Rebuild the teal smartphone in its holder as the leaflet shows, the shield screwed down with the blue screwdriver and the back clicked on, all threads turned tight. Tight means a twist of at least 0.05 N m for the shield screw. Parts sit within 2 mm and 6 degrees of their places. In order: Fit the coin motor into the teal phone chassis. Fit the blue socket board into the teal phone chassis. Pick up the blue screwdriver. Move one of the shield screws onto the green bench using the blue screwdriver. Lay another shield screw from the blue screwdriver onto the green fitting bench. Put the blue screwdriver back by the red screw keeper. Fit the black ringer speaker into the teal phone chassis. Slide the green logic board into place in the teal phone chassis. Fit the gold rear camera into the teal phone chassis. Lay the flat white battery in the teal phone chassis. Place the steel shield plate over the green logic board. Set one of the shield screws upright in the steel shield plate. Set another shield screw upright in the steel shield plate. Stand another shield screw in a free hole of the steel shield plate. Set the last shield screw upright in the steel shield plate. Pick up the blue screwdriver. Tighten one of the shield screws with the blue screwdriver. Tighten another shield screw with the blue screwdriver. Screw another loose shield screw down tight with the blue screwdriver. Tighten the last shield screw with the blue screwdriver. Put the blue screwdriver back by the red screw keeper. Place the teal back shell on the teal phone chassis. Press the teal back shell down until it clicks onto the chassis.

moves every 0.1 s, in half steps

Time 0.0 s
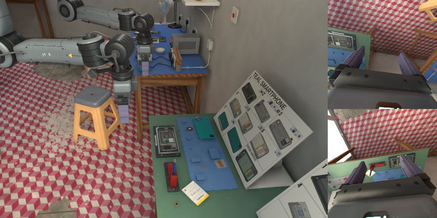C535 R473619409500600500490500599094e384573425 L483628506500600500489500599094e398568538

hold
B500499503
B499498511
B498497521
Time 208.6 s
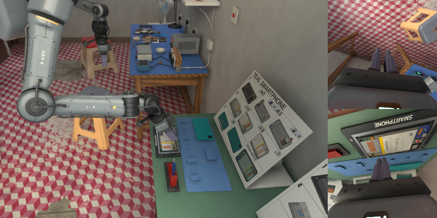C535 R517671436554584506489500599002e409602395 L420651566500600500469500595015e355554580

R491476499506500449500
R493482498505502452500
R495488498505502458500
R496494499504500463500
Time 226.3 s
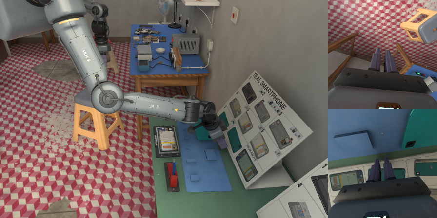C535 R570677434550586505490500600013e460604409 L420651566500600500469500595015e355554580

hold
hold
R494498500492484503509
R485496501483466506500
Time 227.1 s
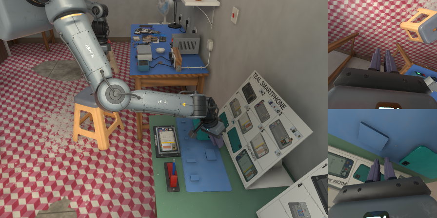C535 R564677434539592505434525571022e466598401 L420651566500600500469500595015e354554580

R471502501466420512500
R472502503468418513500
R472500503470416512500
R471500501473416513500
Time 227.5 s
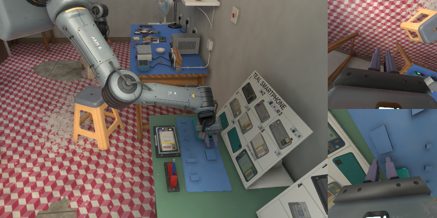C535 R557677435528596503404527509022e474589396 L420651566500600500469500595015e354554580

R471502501477416514500
R473500503481416513500
R472500503481414513500
R472500503482414515500
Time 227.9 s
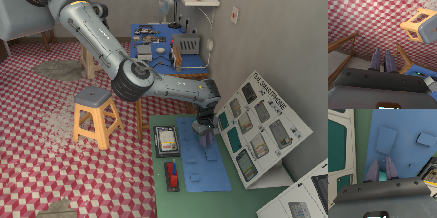C535 R551678435516599502418514445022e482581395 L420651566500600500469500595015e355554580

R472500503486414515500
R473500503492414513500
R473502501494416513500
R475502500494422513500e518488515
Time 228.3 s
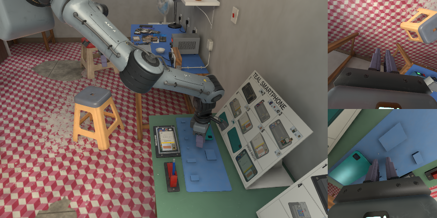C535 R545678435504600501468503405022e488574396 L420651566500600500469500595015e355554580

R484502503495444510500e510498516
R488506502498466507500e506500511
R492506501499484503500
hold
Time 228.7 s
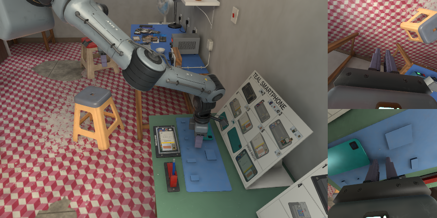C535 R543679436500600500490500400022e490574398 L420651566500600500469500595015e355554580

hold
R500500500
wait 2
R511498501500500500497
R521494499500500500496
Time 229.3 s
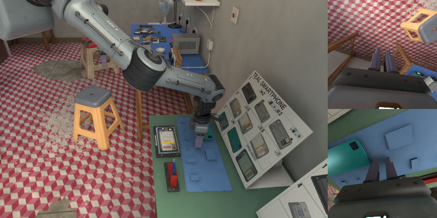C535 R544679436500600500490500400022e490574399 L420651566500600500469500595015e355554580

R525496498
R522498497
R513500500500500500497
hold
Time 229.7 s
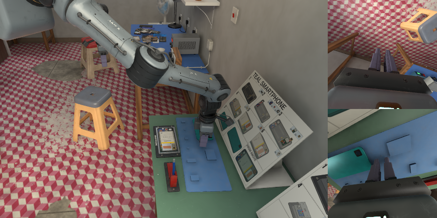C535 R548678435500600500490500400015e492574402 L420651566500600500469500595015e355554580

R500500500500500500497
R499500498
R499500498500500500497
hold
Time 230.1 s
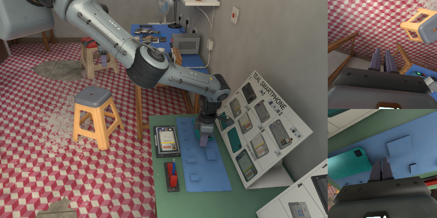C535 R548678435500600500490500400008e492574402 L420651566500600500469500595015e355554580

hold
R500506500
R502512499
R501514502
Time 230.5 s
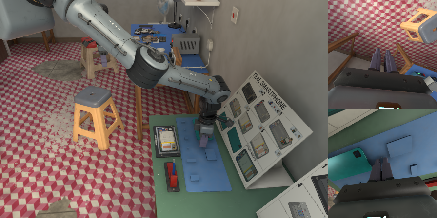C535 R548680435500600500490500400008e492575403 L420651566500600500469500595015e355554580

R501512502
hold
R500502500
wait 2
R497504499
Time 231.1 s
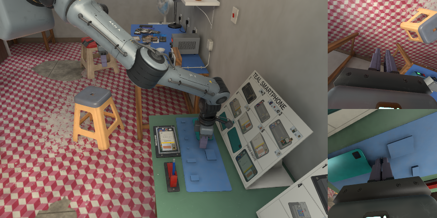C535 R548681435500600500490500400008e492576404 L420651566500600500469500595015e355554580

R497506499
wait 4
R500502500500500500497
hold
hold
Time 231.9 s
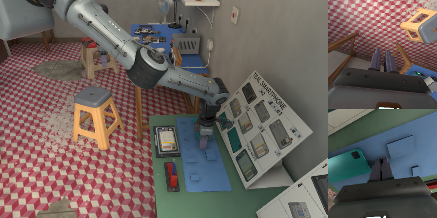C535 R548681435500600500490500400008e492576404 L420651566500600500469500595015e355554580

hold
R500502500500500500504
hold
hold
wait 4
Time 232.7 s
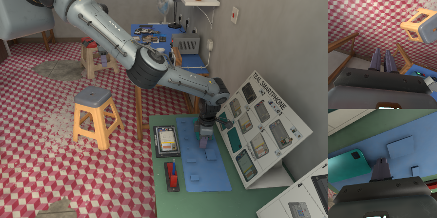C535 R548681435500600500490500400003e492576404 L420651566500600500469500595015e355554580

hold
R498502501500500500497
hold
hold
R498492501
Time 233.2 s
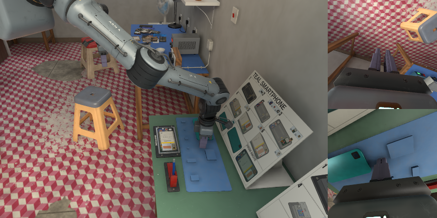C535 R548681435500600500490500400001e492576404 L420651566500600500469500595015e355554580

R494482500500500500505
R490480501
R487486500
R490494501
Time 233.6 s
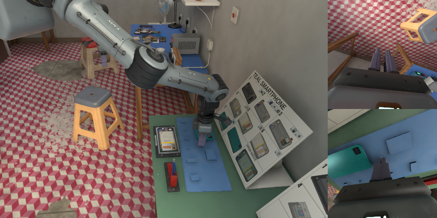C535 R546678435500600500490500400002e491574400 L420651566500600500469500595015e355554580

hold
hold
hold
hold
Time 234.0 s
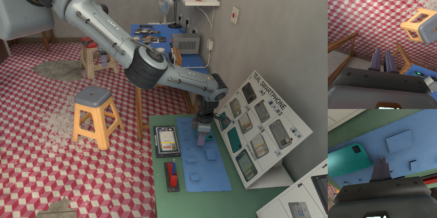C535 R545678436500600500490500400002e491573400 L420651566500600500469500595015e355554580

hold
R502500499
hold
hold
